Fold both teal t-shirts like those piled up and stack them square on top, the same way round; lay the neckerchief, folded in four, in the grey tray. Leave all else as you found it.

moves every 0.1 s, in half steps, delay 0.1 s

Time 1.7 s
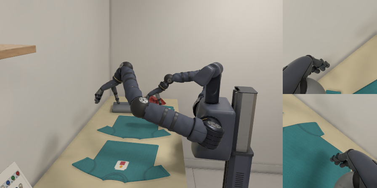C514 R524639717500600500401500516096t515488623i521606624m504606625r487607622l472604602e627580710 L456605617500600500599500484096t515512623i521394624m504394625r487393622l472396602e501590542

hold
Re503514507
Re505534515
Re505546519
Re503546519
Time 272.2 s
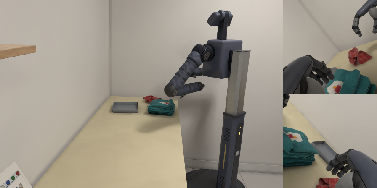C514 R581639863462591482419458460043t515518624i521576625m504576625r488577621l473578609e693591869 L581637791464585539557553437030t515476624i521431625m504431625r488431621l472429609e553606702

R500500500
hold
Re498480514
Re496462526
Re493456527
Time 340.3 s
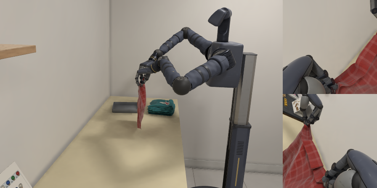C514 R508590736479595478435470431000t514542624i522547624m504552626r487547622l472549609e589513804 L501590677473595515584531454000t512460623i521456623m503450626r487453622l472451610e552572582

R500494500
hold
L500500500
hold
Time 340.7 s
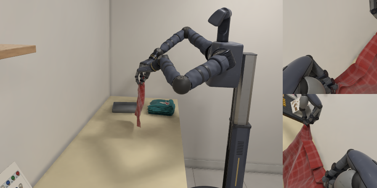C514 R508588736479595479434470431000t514542624i522547624m504552626r487547622l472549609e590512804 L501588677473595515583531454000t512460623i521456623m503450626r487453622l472451610e552571581

hold
hold
hold
hold
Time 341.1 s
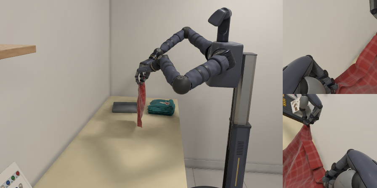C514 R508588736479595479434470431000t514542624i522547624m504552626r487547622l472549609e590512804 L501588677473595515583531454000t512460623i521456623m503450626r487453622l472451610e552571581

hold
hold
hold
hold
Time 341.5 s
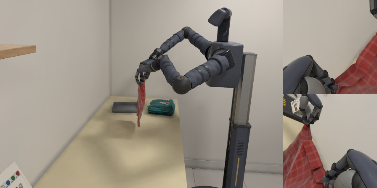C514 R508588736479595479434470431000t514542624i522547624m504552626r487547622l472549609e590512804 L501588677473595515583531454000t512460623i521456623m503450626r487453622l472451610e552571581

hold
hold
hold
hold
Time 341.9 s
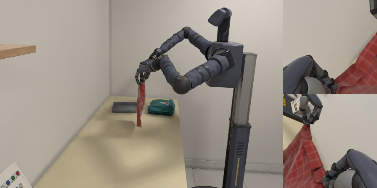C514 R508588736479595479434470431000t514542624i522547624m504552626r487547622l472549609e590512804 L501588677473595515583531454000t512460623i521456623m503450626r487453622l472451610e552571581

hold
hold
hold
hold
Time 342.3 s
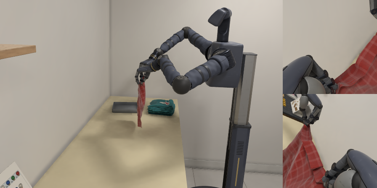C514 R508588736479595479434470431000t514542624i522547624m504552626r487547622l472549609e590512804 L501588677473595515583531454000t512460623i521456623m503450626r487453622l472451610e552571581

hold
hold
hold
hold
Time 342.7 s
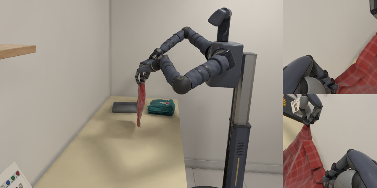C514 R508588736479595479434470431000t514542624i522547624m504552626r487547622l472549609e590512804 L501588677473595515583531454000t512460623i521456623m503450626r487453622l472451610e552571581

hold
hold
hold
hold
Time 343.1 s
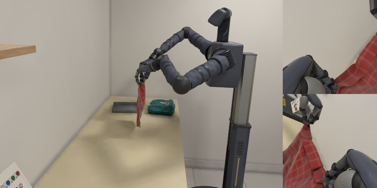C514 R508588736479595479434470431000t514542624i522547624m504552626r487547622l472549609e590512804 L501588677473595515583531454000t512460623i521456623m503450626r487453622l472451610e552571581

hold
hold
hold
hold
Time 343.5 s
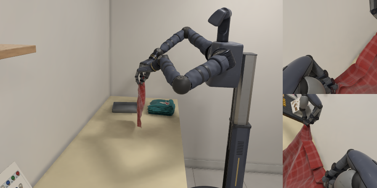C514 R508588736479595479434470431000t514542624i522547624m504552626r487547622l472549609e590512804 L501588677473595515583531454000t512460623i521456623m503450626r487453622l472451610e552571581

hold
hold
R493492503 L494492497500498500500
R486482508 L487482496500496500500
R480476509500498500500 L480476497500496502500
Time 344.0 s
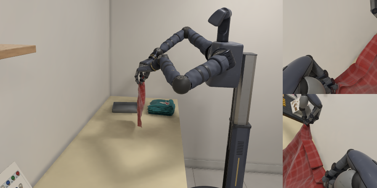C514 R507587737479595478434470431000t514542624i522547624m504552626r487547622l472549609e590512804 L500587676473595515583531455000t512460623i521456623m503450626r487453622l472451610e552571581

R478476510 L476476496500494502500
R476476512500498500500 L474474496502494502500
R472472511500496502500e494510501 L472472495502494502500
R470472511e491520505 L470472497502492502500
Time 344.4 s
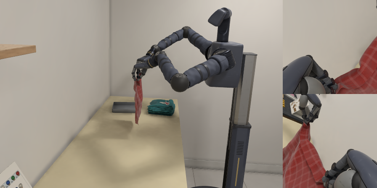C514 R502582739479595478435470430000t514542624i522547624m504552626r487547622l472549609e589511803 L495582675471595514585533458000t512460623i521456623m503450626r487453622l472451610e550569583

R468474511500498500500e487518502 L466474496500492502500
R463476512500498500500e482518497 L464476498500492502500
R462480510500496500500e480520497 L462478497502492502500
R460484509e477522494 L460484497502492502500
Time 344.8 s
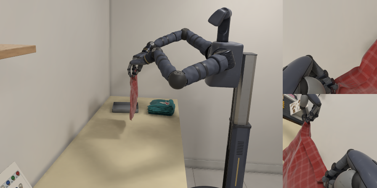C514 R495576742479595478437470429000t514542624i522547624m504552626r487547622l472549609e587515804 L487576675469594513587534464000t512460623i521456623m503450626r487453622l472451610e547566586

R458486507500498500500 L458486497501492504500
R456488507500496500500 L460490499501494504500
R456488507 L458490499501494504500
R456492507500496502500 L457490501501494504500e489490516
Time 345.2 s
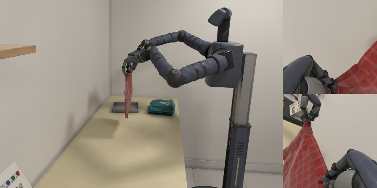C514 R485573743481595477439470427000t514542624i522547624m504552626r487547622l472549609e581519801 L478574674466593512588536468000t512460623i521456623m503450626r487453622l472451610e545565589

R456492507 L457490501501494504500e489488516
R456492509500498500500 L457492501501494504500
R456492507500498500500 L459496503501494504500
R459496505500496500500 L459496503501494504500
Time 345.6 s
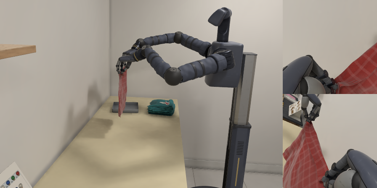C514 R476572745481595476440470426000t514542624i522547624m504552626r487547622l472549609e573522796 L468572675463592511588539473000t512460623i521456623m503450626r487453622l472451610e543563593

R460496505 L461496503501496504500
R462498506500498500500 L465496502501496504500
R466498506 L467496502501496504500
R471498505 L471498503501496504500
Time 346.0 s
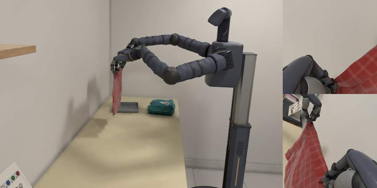C514 R467571746482595476442470424000t514542624i522547624m504552626r487547622l472549609e566525789 L460571676460591511588541476000t512460623i521456623m503450626r487453622l472451610e541563598

R475496504500498502500 L477500502
R486500502 L487500502500498502500
hold
hold
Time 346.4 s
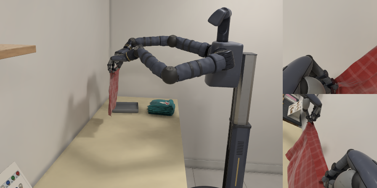C514 R462571747481595475443469424000t514542624i522547624m504552626r487547622l472549609e561528784 L455571676458590510588543478000t512460623i521456623m503450626r487453622l472451610e539562601

R502498500
hold
hold
hold
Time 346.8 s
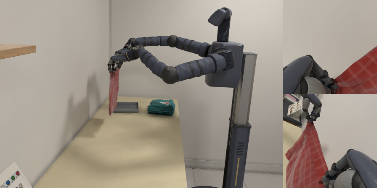C514 R463571747481595475443469424000t514542624i522547624m504552626r487547622l472549609e561528784 L455571676458590510587543478000t512460623i521456623m503450626r487453622l472451610e539563601

hold
hold
hold
hold
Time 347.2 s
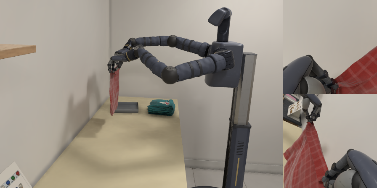C514 R462571747481595475443469424000t514542624i522547624m504552626r487547622l472549609e561528784 L455571676458590510588543478000t512460623i521456623m503450626r487453622l472451610e539563601

hold
L500498500500500498500
hold
hold
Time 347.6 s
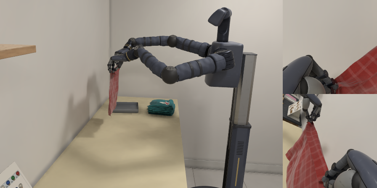C514 R462571747481595475443469424000t514542624i522547624m504552626r487547622l472549609e561528784 L455571676459591510588542478000t512460623i521456623m503450626r487453622l472451610e539562601

L500500500
hold
hold
hold
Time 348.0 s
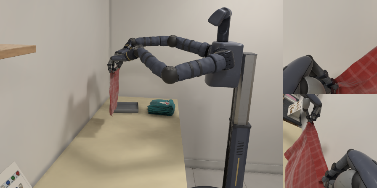C514 R462571747481595475443469424000t514542624i522547624m504552626r487547622l472549609e561528784 L455571676459591510588542478000t512460623i521456623m503450626r487453622l472451610e539562601

hold
hold
hold
hold
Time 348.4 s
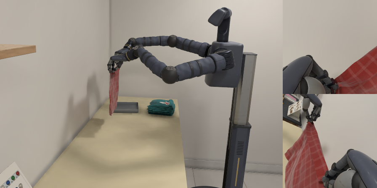C514 R462571747481595475443469424000t514542624i522547624m504552626r487547622l472549609e561528784 L455571676459591510588542478000t512460623i521456623m503450626r487453622l472451610e539562601

hold
hold
R494514501502500498500 L494516501
R486530502 L486530502
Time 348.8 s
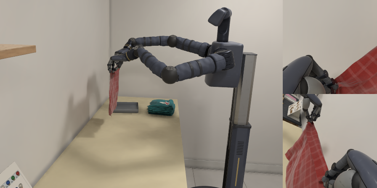C514 R462571747481595476443469424000t514542624i522547624m504552626r487547622l472549609e561528784 L455571676459591510588542478000t512460623i521456623m503450626r487453622l472451610e539562601

R484540501500498498500 L482540501500498498500
R484542501500498498500 L483540503500498498500
R486544502502498498500 L487544504498498498500e501510506
R489544502 L491544503
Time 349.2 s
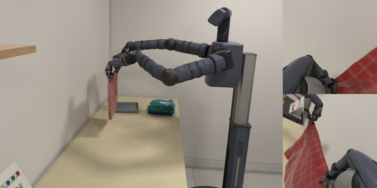C514 R459580747483596476443471423000t514542624i522547624m504552626r487547622l472549609e557534779 L451580677460591510589541479000t512460623i521456623m503450626r487453622l472451610e539566603

R494544501502498500500 L494544501500498498500
R494546501504498499500 L494546501
R496548499 L496548501498498498500
R498548500502498498500 L498548500499498496500
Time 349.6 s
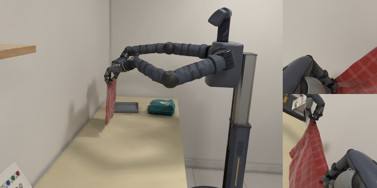C514 R457590748484596478444473421000t514542624i522547624m504552626r487547622l472549609e554541774 L450590677461592509589540480000t512460623i521456623m503450626r487453622l472451610e540569604

R502546500502496498500 L504546499499496496500
R511546498504496499500 L511544498
R527544495505496497500 L527544497500496498500
R546542494505494497500 L546542492500496498500e516524476
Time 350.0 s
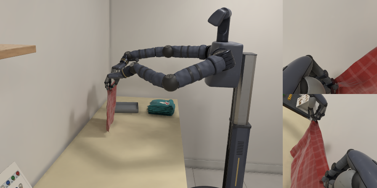C514 R459601747486597480446476419000t514542624i522547624m504552626r487547622l472549609e552547771 L451601676464593507591537481000t512460623i521456623m503450626r487453622l472451610e541574606

R558540492504494499500 L561540490498496498500e522524469
R567540489502494498500 L566540491499494496500e523526472
R565540489502494498500 L565544491499494494500
R559544490505494497500 L558546492499496494500
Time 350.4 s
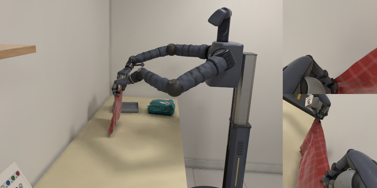C514 R472610745489598482449479416000t514542624i522547624m504552626r487547622l472549609e560545784 L464610675465594506592535485000t512460623i521456623m503450626r487453622l472451610e546579600

R554546491503492496500 L554548491499498494500
R556548492502492498500 L552548491499498494500
R556548492502494498500 L554546491499496494500
R556544492502494498500 L556544494499496494500e521518483
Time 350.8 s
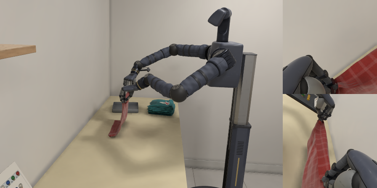C514 R484620743491598484453482413000t514542624i522547624m504552626r487547622l472549609e565545792 L476620672469595504594531487000t512460623i521456623m503450626r487453622l472451610e551585595

R556544492502492498500 L554544491499498492500
R554546491503492496500 L552544491499500492500
R550546491505494497500 L552546493499498494500
R550544491504494499500 L550546493499498494500
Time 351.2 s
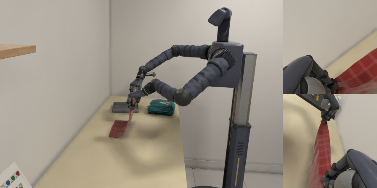C514 R496630742493599486458485411000t514542624i522547624m504552626r487547622l472549609e570547797 L489630671474597503596526488000t512460623i521456623m503450626r487453622l472451610e556590592

R550544491504494499500 L548544492499500494500
R550544493502494498500e509506508 L548542492499500494500
R550542493502492498500e507508505 L548542492499500492500e518512489
R548540492504492499500e507510505 L548542492499500492500e518510489
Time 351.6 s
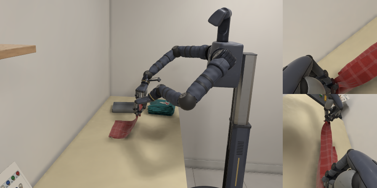C514 R507640740495599488462487409000t514542624i522547624m504552626r487547622l472549609e572549799 L499640669479598503597521489000t512460623i521456623m503450626r487453622l472451610e562594589

R546540492504494499500 L546540494499498494500e520512491
R544538493504494499500 L546540494499498494500
R546538494502494498500 L544538493499500494500
R544538493502494498500 L544538493499500494500
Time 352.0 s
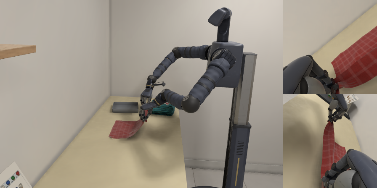C514 R517648738496600491466490406000t514542624i522547624m504552626r487547622l472549609e574552800 L510648667484599502598516490000t512460623i521456623m503450626r487453622l472451610e566597587

R542536493502494498500 L542536493499500494500
R540534493502496498500 L540532493499500494500
R540532493504496499500 L538532494499500494500
R540530493504494499500 L538532494499500494500
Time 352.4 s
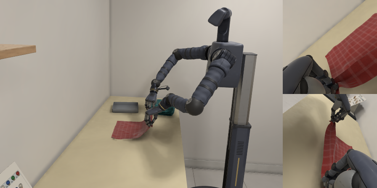C514 R526656737498600493469493405000t514542624i522547624m504552626r487547622l472549609e575555801 L519656666488599501599512489000t512460623i521456623m503450626r487453622l472451610e571600585

R536528492 L536530494499500494500
R533528496502496500500 L533528496499500494500e511504496
R533528496502496500500 L531526495499500494500e509502495
R531526495502496498500 L529526495499500494500e511506496
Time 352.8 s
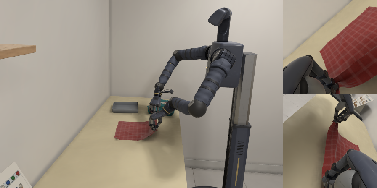C514 R534663735498600495473495404000t514542624i522547624m504552626r487547622l472549609e576558801 L526663665493600501599507489000t512460623i521456623m503450626r487453622l472451610e574602584

R529524495502496498500 L529524495499500494500e513508496
R527522495500496500500 L527522495e511506496
R525520494500496500500 L525520496501500496500
R525518496502496500500 L523518498501500494500
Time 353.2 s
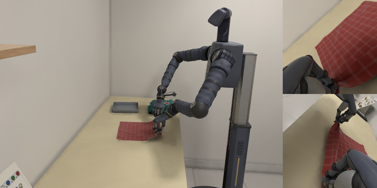C514 R540668734499600496476496403000t514542624i522547624m504552626r487547622l472549609e576561801 L533668664496600500599504489000t512460623i521456623m503450626r487453622l472451610e577603583

R523516498 L521516496
R519514497502498498500 L519516495498500498500
R511508498 L513510498498500498500
hold
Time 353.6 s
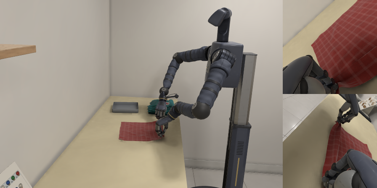C514 R545671734499600497478497403000t514542624i522547624m504552626r487547622l472549609e576563800 L537671663499600500599501489000t512460623i521456623m503450626r487453622l472451610e579604583

hold
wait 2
R500504500500498500500 L502504498500498500500
R502510500500496500500 L504510499500496502500
R504516501500492500500 L504516499502494502500
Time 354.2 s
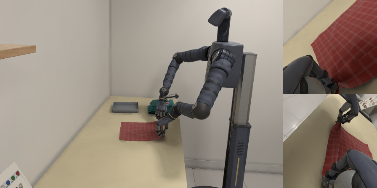C514 R545672734500600497478497402000t514542624i522547624m504552626r487547622l472549609e576563800 L537672663500600500599500490000t512460623i521456623m503450626r487453622l472451610e579604583

R504518501500492502500 L506518499502494502500
R502518500500492500500 L507518497499494504500
R502518500500492500500 L507518497499492504500
R502516500500494500500 L506516499500494502500
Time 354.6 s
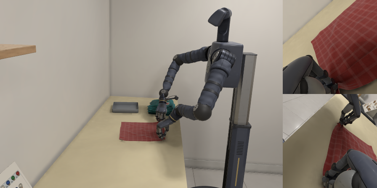C514 R545675734500600497484497401000t514542624i522547624m504552626r487547622l472549609e577567799 L538675662498600500600502494000t512460623i521456623m503450626r487453622l472451610e582607584

R504514501500494500500 L504512499500496502500
L502508498
hold
hold
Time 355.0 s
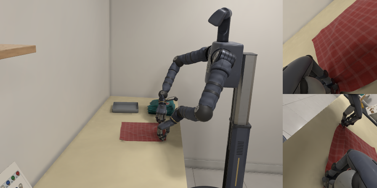C514 R546677734499600497488497401000t514542624i522547624m503552626r487547622l472549609e577569798 L539677662495600500600505498000t512460623i521456623m503450626r487453622l472451610e583608585

hold
R501506504t504525488i498488495m501492496r500503500l500502501 L504506499t505477490i498509496m502508496r500498500l499497500
R501506506t503507496i500506501m500505498r500510501l498510502 L508506499500500498500t504495497i501491502m501493499r499490501l498488501
R503506509t502484500i501522502m500515500r498527502l499521501 L511506498t503517501i501472504m500479500r498474501l499476501
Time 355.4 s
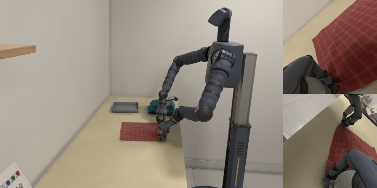C514 R546677734499600497488497401000t513542624i519549625m503553626r487548622l472551610e577569799 L539677662495600500600505498000t513459623i523456623m503449626r487452622l472450610e583608585

R502504511t502478501i501522501m501519500r499524500l500523500 L508506499t502523502i498469502m501476501r499473500l501473500
R503502509t501474501i500520500m501517500r501516499l501515499 L506504499t501528502i497472500m501481500r501480499
R501504508t500482500i500515498m501517499r502507498l502507499 L508504499i496479497m502484498
R501504508t500487500i500508499m500509500l501505499 L509506497t500516500i497485497m501492498l501496499
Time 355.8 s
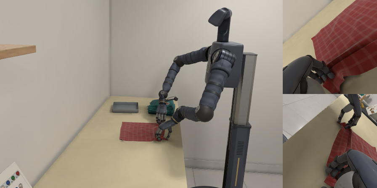C514 R546678736499600497488497401034t515523624i520572626m504572625r487574622l471574610e578569799 L541678662496600500600504498036t515477624i521426625m504425626r487423622l472422610e584608585

R501504508502500500500t500490500i500503500m500502500 L509506497500500498500t500513500i498489498m500497500
R500502510m500497500 L511506498t500511500m499502501
R500502510i500498500m500497500 L510506500t500508500i502505502m499503501
R501502508m500498500 L510504500t500505500i502508502
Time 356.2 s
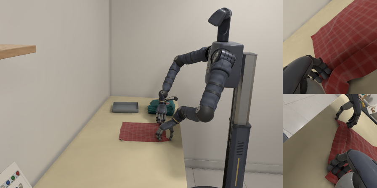C514 R546678737499600498488498401048t515514624i521577625m504577625r488576621l472578609e578569800 L543678662497600501600503498057t515489624i518413623m504420625r487422622l472419609e585608584

R503502509t499499501m500498501 L511504498t500502501
R503502509t499500501 L509504497t500500501i501504501
R501502508502500498500t499501501m499499501 L508504499498500498500t500498501
R501504506t500501500 L508506499t500498500e498498502
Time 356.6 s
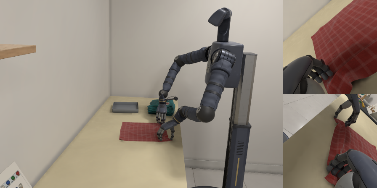C514 R546678739499600498488498401046t515514624i521576625m504575626r488576621l472578609e579569801 L544678662497600500600503498053t515490624i521421625m504421625r487422622l472419609e586609584

R500504502500500500500t500502500 L506506499t500498500e498498500
Rt500503500
Rt500503500 L502504498t501497500i500503500m500502500r500506500l500507500
Rt500504500m500501500 Lt501493499i500505499m500503499r500507500
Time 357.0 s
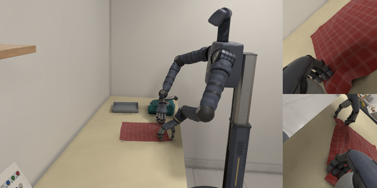C514 R546678739499600498488498401045t515515625i521576625m503575626r488576621l472578609e579568801 L545678662498600500600502498049t515486624i521422626m504421625r487422622l472419609e585608584

Ll500506500
Rm501501500 Lt501495500m500502500r500504500l500503500
Rt501503500 Lt500499500i500501500l500503500
Rt501504499 Lt500500501r500502500
R502498500 L498498498m500501500l500502500
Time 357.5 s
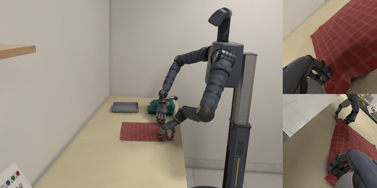C514 R546678739499600499488499401044t515517625i521576625m504576625r488576621l472578609e579568801 L546678662498600500600502498040t515481624i521427625m504425625r487430622l472427609e585608584

R502492500 L500492498r500501500
R500484500500502500500t500499500 L498486498m500502500r500502500l500502500
R500480500500504500500 L498482500t500503500i500495500m500497500r500491500l500491500
R498478502t499498501 L498480500m500496500l500490500
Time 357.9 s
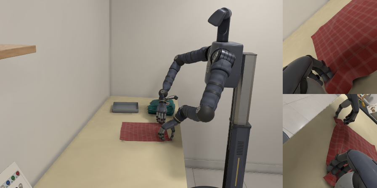C514 R546676740500600499488499401040t516520624i521576625m504576625r488576621l472578609e579567801 L546676662498600500600502498040t515481624i521427625m504426625r487431622l472429609e585608584

R500480502500502500500 L498480500t500503500
R498480502500504500500t500499500 L496480497
R498480502500508500500 L494480497
R495478505500516500500 L492482497
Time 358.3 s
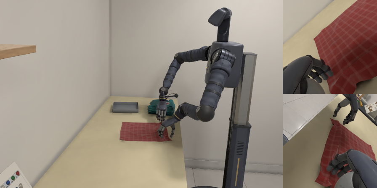C514 R546672740499600499485499401042t515518625i521576625m504576625r488576621l472578609e579562803 L545672662498600500600502498047t515484624i521422625m504422625r487422622l472420609e585607582

R491480506498526500500 L489482494
R486480508498530500500 L483482495
R482482511500530500500 L476482496500500502500e485488495
R475482514500530500500 L468482494e483486495
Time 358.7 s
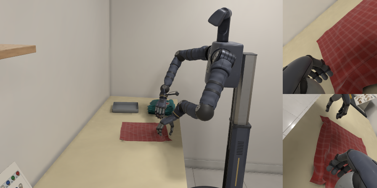C514 R544667741499600498469498405043t515518624i521576625m504576625r488576621l472578609e581558805 L542668661498600500600502498047t515484624i521422625m504422625r487422622l472420609e583605581

R471482515500530500500 L465484492e483486495
R469484517500530500500 L461486491
R467486516500528500500 L459488491
R464488518500526502500 L457488490
